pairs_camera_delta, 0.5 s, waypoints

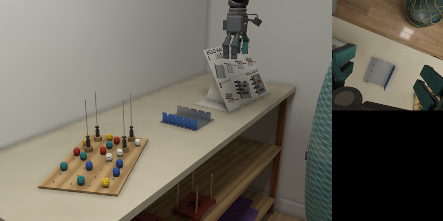R 258 -202 1342, 2 95 31, -49 28 -82, 112. Base. Camera 541, 1 -94 -33

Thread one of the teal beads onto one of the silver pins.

position x=-176 y=+63 z=-63 rotation rx=-0.6 ry=-1.8 rz=-11.0 | base forward=+0 left=+0 turn_left=+0.0
